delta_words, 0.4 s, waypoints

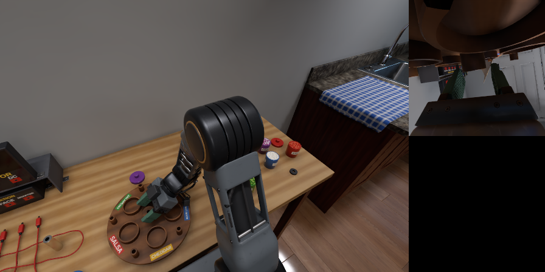R -191 588 300, -72 57 -39, 47 -1 -88, 54. Base. Camera 660, 0 66 75, 100 0 0

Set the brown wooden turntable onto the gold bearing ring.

R right 1 down 19 tipaway 0 B500500500
